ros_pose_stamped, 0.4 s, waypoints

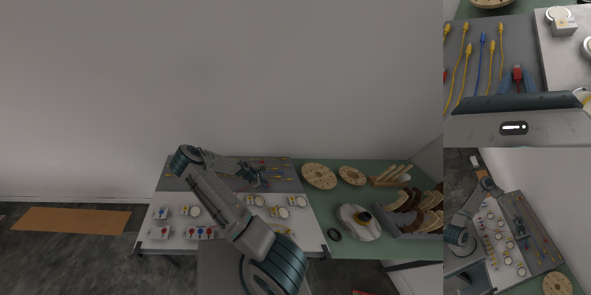R 469 -155 15, -5 -74 -67, -100 7 0, 25. Base. Camera 5 144 785, 72 -5 -69, -7 -100 0
pose: {position: {x: 0.4695, y: -0.1555, z: 0.0155}, orientation: {x: 0.626, y: -0.667, z: 0.276, w: 0.295}}
gripper: {position: 0.0252}
base: {forward: 0.0000, left: 0.0000, turn_left: 0.000}

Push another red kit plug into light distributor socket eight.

pose: {position: {x: 0.4695, y: -0.1554, z: 0.0150}, orientation: {x: 0.623, y: -0.670, z: 0.274, w: 0.297}}
gripper: {position: 0.0003}
